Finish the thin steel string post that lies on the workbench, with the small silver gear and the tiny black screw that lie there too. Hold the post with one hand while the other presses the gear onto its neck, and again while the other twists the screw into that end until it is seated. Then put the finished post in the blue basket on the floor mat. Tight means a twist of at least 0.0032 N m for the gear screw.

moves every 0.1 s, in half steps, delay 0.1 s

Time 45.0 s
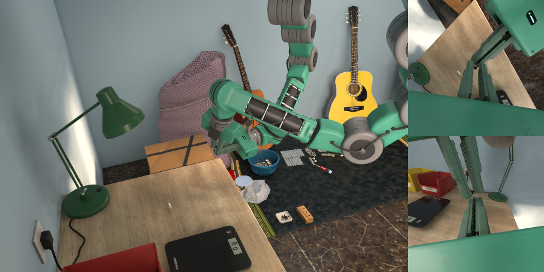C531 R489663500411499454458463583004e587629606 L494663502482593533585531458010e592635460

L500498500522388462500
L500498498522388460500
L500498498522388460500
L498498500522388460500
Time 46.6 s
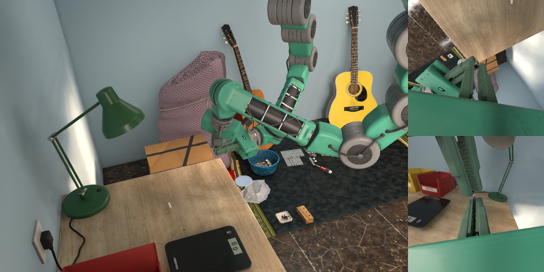C531 R489664500411499454458462583004e587629606 L494662502481593533408472528010e591639460

L500500500522388460500
L498500500522388460500
L500502500523388458500
L500500500522390460500
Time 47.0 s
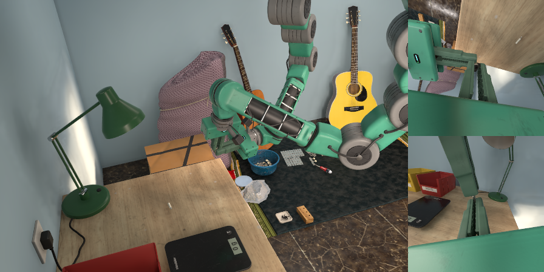C531 R489664500411499454458462583004e587629606 L494662502481593533412499453010e591640460

L500500500522388460500
L500498500520388460500
L500500500522388460500
L500500500517410468500
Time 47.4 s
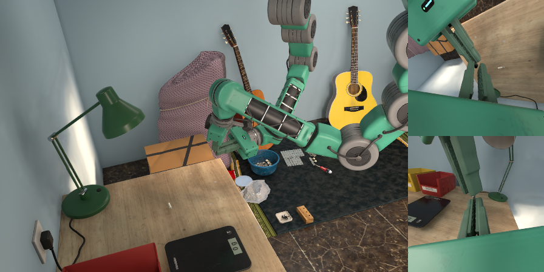C531 R489664500411499454458462583004e587629606 L494662502482593533481530406010e590640460

L500500500510450483500
L500500500
hold
hold
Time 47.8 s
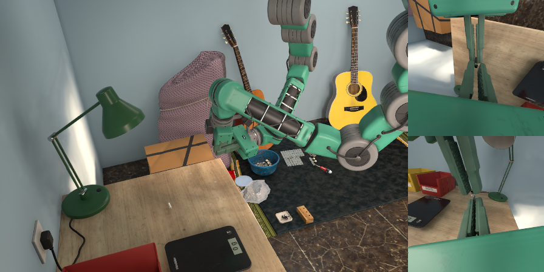C531 R489664500411499454458462583004e587629606 L494662502481593533515536408010e590640460

L500500500500502500490
hold
hold
hold
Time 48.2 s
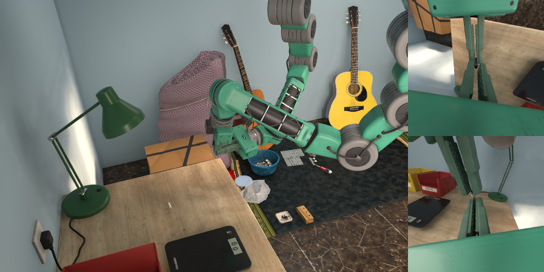C531 R489664500411499454458462583004e587629606 L494662502482593533514536408009e590640460

hold
hold
L500500500495522508500
L500500500488562523500
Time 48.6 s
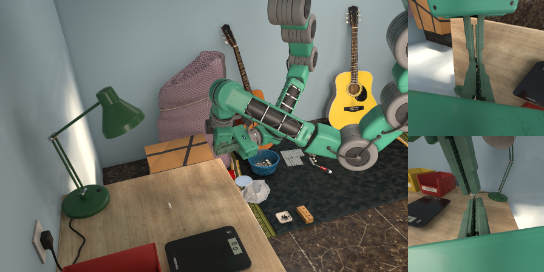C531 R489664500411499454458462583004e587629606 L494662502482593533514536408005e590640460

L500500500480596534500
L500500500478610538500
L500500500478610538500
L500500500478612540500
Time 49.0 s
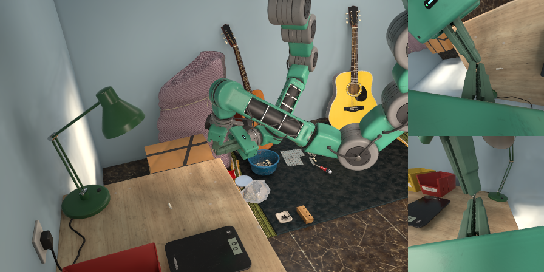C531 R489664500411499454458463583004e587629606 L494662502482593533458523412005e590640460

L500500500480612540500
L500500500478612540500
L500500500478612540500
L500500500478612540500
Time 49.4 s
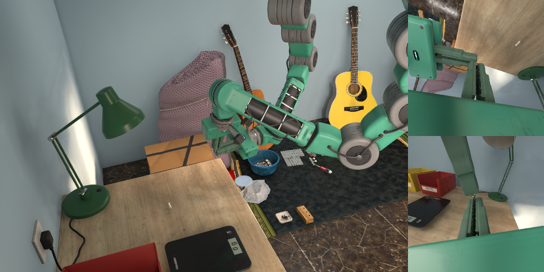C531 R489664500411499454458462582004e587629606 L494662502482593533406494466005e590639460

L502500500478612540500
L500500500478612540500
L500500500478612540500
L500500500478612540500
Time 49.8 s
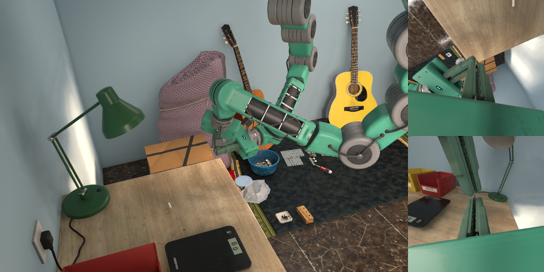C531 R489663500411499454458463583004e587629606 L494662502482593533415468541005e591639460

L500500498478614540500
L500500500478614540500
L500500500478612540500
L500500500478612540500
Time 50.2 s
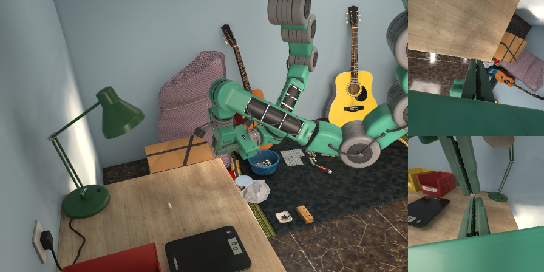C531 R489664500411499454458462582004e587629606 L494662502482593533478464590005e591638460

L500500500478612540500
L500500500480612540500
L500500500480610540500
L500500500478610540500
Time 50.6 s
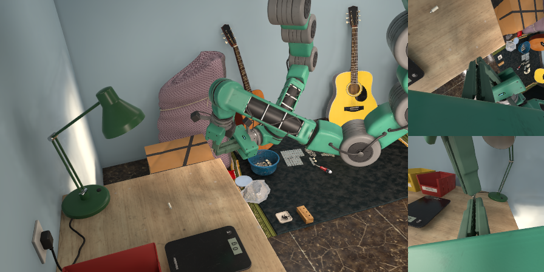C531 R489664500411499454458462583004e587629606 L494662502482593533555482581005e591637460

L500500500478612540500
L500500500478612540500
L500500500478612540500
L500500500478612540500
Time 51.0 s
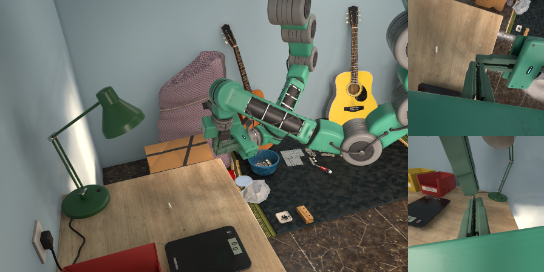C531 R489664500411499454458462582004e587629606 L494662502482593533597512521005e592636460

L500500500478612538500
L500500500478612538500
L500500500483590532510
L500500500492550517504
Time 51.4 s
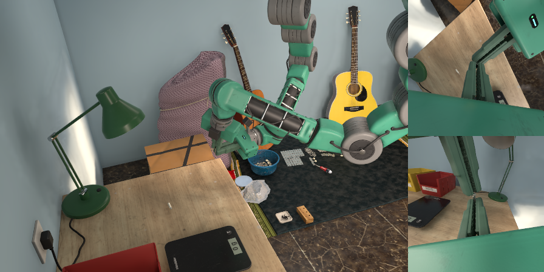C531 R489664500411499454458462582004e587629606 L494662502482593533577534446005e592635460

L500500500502492498500
L500500500512438477500
L500500500518402466500
L500498500522388460500
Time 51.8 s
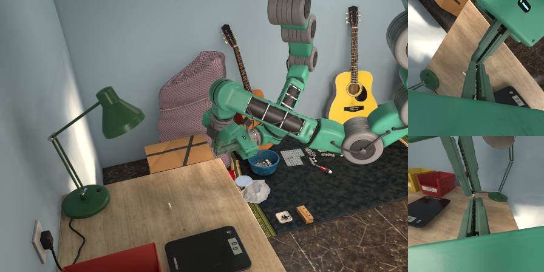C531 R489664500411499454458462582004e587629606 L494662502482593533580533450010e592635460

L500498500522386460500
L500500500522388460500
L500502500522388460500
L500500500522386460500
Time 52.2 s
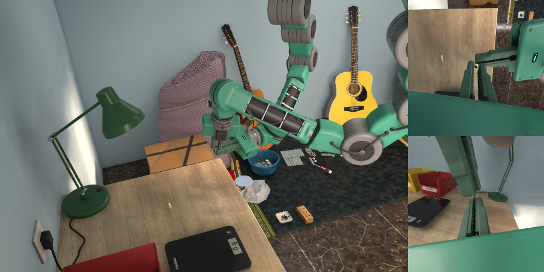C531 R489664500411499454458462583004e587629606 L494662502482593533598513516010e592636460

L500500500522388460500
L500500500522388460500
L500500500522388460500
L500500500522386460500
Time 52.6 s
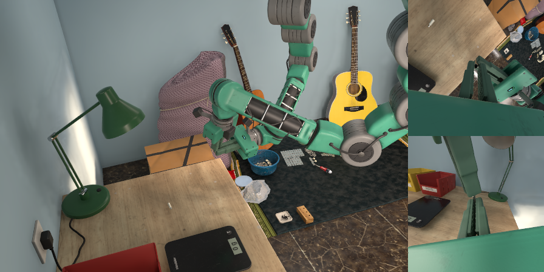C531 R489664500411499454458462583004e587629606 L494662502482593533559483579010e591637460

L500500500522386460500
L500500500522386460500
L500500500522388460500
L500500500523388458500
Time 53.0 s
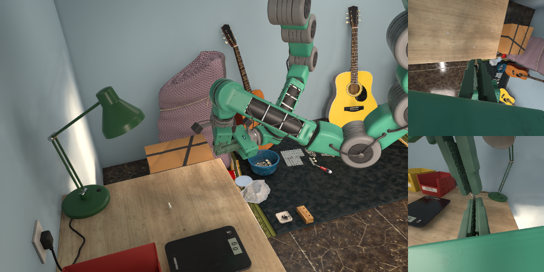C531 R489664500411499454458462583004e587629606 L494662502481592533481464591010e591638460

L500500500522388460500
L498500500522386460500
L500500500522388460500
L500500500523388458500
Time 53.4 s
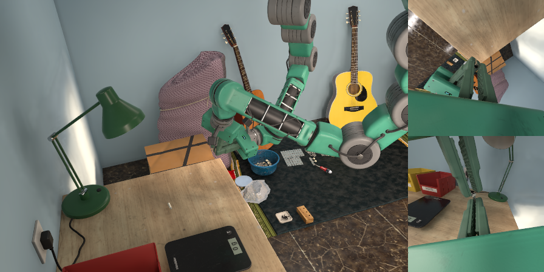C531 R489664500411499454458462582004e587629606 L494662502481593533416467544010e591639460

L500500500523388458500
L500500500522388460500
L500500500522388460500
L500500500522388460500
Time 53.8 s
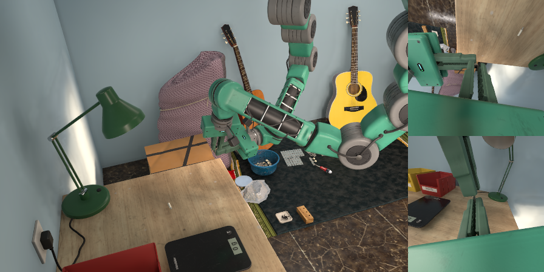C531 R489664500411499454458462583004e587629606 L494662502482593533405493468010e590639460

L500500500522388460500
L500500500520388460500
L500500500522388460500
L500500500522388460500
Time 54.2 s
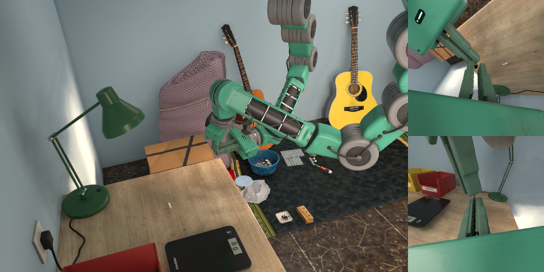C531 R489664500411499454458462583004e587629606 L494662502482593533466525410010e590640460

L500500500517412468500
L500500500510450483500
L500500500503484494500
hold
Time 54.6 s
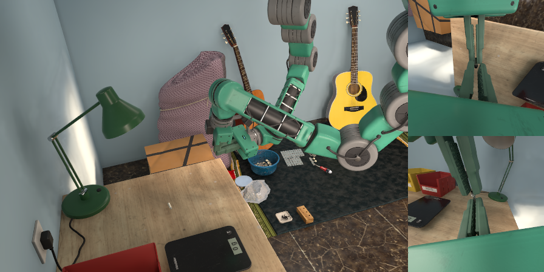C531 R489664500411499454458462583004e587629606 L494662502482593533517536408010e590641460

hold
L500500502500502500490
L500500500
hold
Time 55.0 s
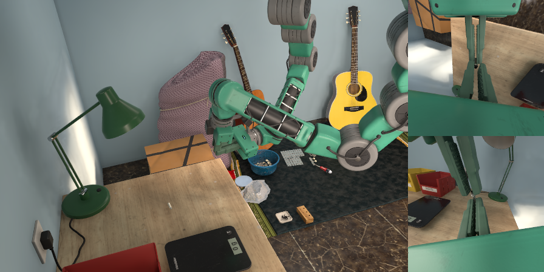C531 R489664500411499454458462583004e587629606 L494662502482593533518536408010e590641460

hold
hold
hold
L500500500500506504500
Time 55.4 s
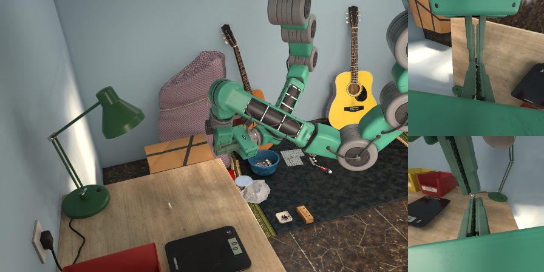C531 R489664500411499454458462582004e587629606 L494662502482593533518536408005e590641460

L500500500492542515500
L500500500483582528500
L500498500478606538500
L500500500478612540500
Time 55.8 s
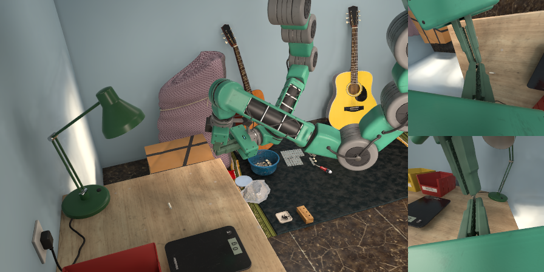C531 R489663500411499454458462583004e587629606 L494662502482593533480529406005e590640460

L500500500480612540500
L500500500478612540500
L500500500478612540500
L500500500478614540500
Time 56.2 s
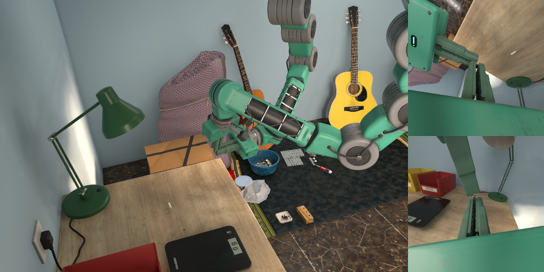C531 R489663500411499454458462582004e587629606 L494662502482593533416502446005e590640460

L500500500478614540500
L500500500478612540500
L500500500478612540500
L500500500478612540500
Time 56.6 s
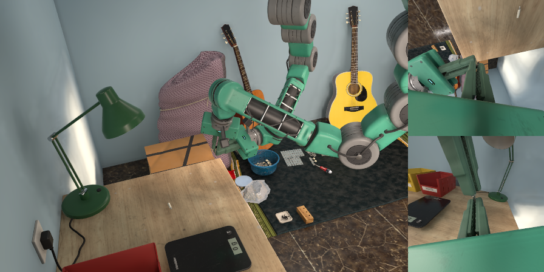C531 R489664500411499454458462582004e587629606 L494662502482593533406474521005e590639460

L500500500478612540500
L500500500478612540500
L500500500478612540500
L500500500477614542500
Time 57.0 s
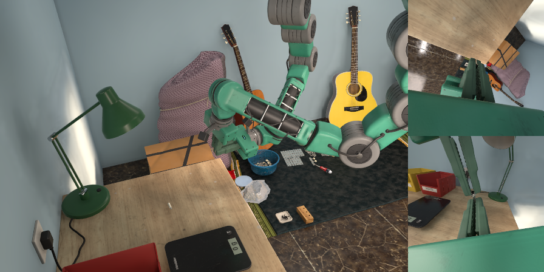C531 R489664500411499454458463583004e587629606 L494662502482593533457463582005e591638460

L500500500478612540500
L500500500478612540500
L500500500478612540500
L500500498478612540500
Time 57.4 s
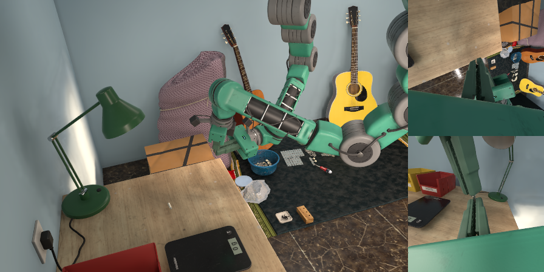C531 R489664500411499454458463583004e587629606 L494662502482593533536475590005e591637460

L500500498478614540500
L498500500478612540500
L498500500478612540500
L500500500478612540500
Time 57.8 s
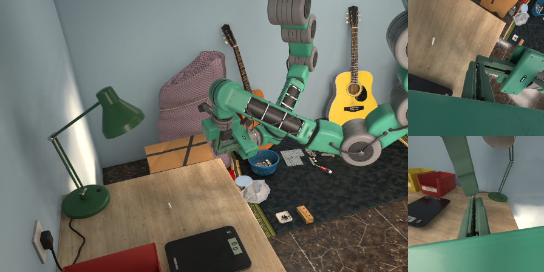C531 R489664500411499454458462583004e587629606 L494662502482593533595508530005e591636460

L500500500480612540500
L500500500480614540500
L500498500478612540500
L500500500480604538510
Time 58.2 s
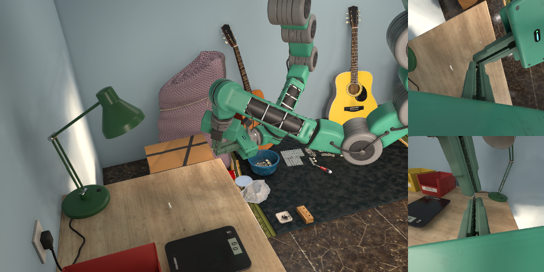C531 R489664500411499454458462582004e587629606 L494662502482593533588530463005e592635460

L500500500487568525504
L500500500495524508500
L498498500505464486500
L500498500515418471500
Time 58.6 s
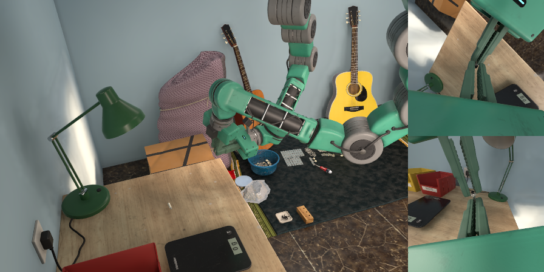C531 R489664500411499454458462582004e587629606 L494662502482593533564536432012e592635459

L500500500522392462500
L500502500522388460500
L500500500522388460500
L500500500522388460500
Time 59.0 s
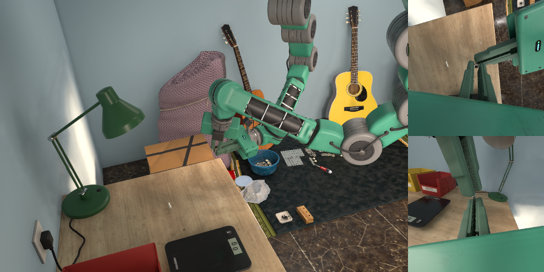C531 R489664500411499454458462583004e587629606 L494662502482593533598520497010e592636460

L500500500522388460500
L500500500522388460500
L500500500520388460500
L500500500520386460500
